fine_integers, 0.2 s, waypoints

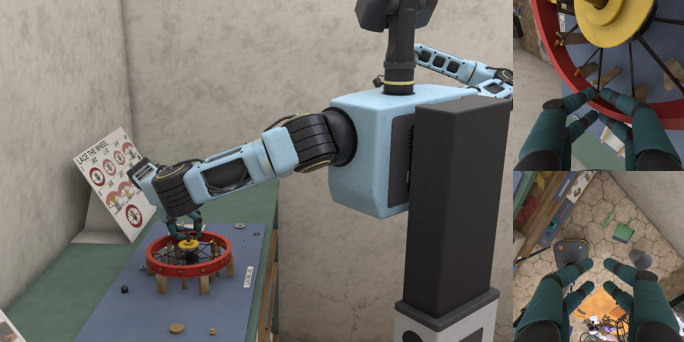R 332 -340 333, 0 0 -100, 1 -100 0, 13, tips 19 -14 131, 19 15 131, -19 15 131, -19 -14 131. L 518 249 86, -12 -53 -84, 41 74 -53, 3, tips 19 9 129, 19 -10 130, -19 -8 129, -19 7 129. Base. Camera -688 904 683, 77 -56 -30, -59 -81 -2
33207,-34016,33314,-31405,-80,32,1276,1904,-1443,13072,1857,1453,13100,-1857,1466,13057,-1857,-1399,13065,51816,24882,8639,6896,29268,-8950,334,1865,934,12936,1857,-1020,13043,-1857,-781,12926,-1857,744,12937,0,0,0

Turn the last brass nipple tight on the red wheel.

33224,-34034,33305,-31407,-81,23,1272,1912,-1372,13076,1857,1408,13098,-1857,1384,13048,-1857,-1399,13061,51686,25050,9071,7568,29056,-7520,173,1865,928,12937,1857,-952,13013,-1857,-747,12903,-1857,712,12915,-2,1,1
